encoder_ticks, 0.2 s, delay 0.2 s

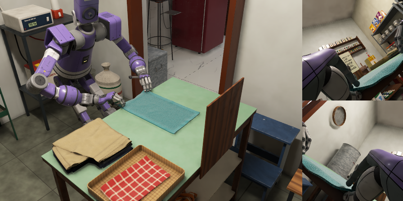R joints 88 61 -106 116 -80 -45 139, 499 -102 816, 67 47 -57, 47 33 82, 10, tips 15 26 125, 21 53 126, 4 50 126, -12 52 122. L joints 25 41 -24 116 22 2 11, 498 105 815, 68 -46 -57, -47 33 -82, 9, tips 15 -27 124, 21 -51 126, 4 -52 126, -13 -49 122. Torso joints 348. Base. Camera 1595 -1064 1766, -56 62 -54, 75 66 -2
3044,2746,845,3365,1140,1530,3627,10,15,26,125,21,53,126,4,50,126,-12,52,122,2337,2519,1778,3366,2296,2076,2178,9,15,-27,124,21,-51,126,4,-52,126,-13,-49,122,348,0,0,2048

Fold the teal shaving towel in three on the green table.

3044,2749,846,3371,1143,1530,3622,0,16,44,120,20,43,122,4,43,123,-12,47,122,2331,2518,1781,3372,2295,2074,2177,0,17,-55,116,19,-33,119,4,-43,122,-13,-47,121,348,0,0,2048
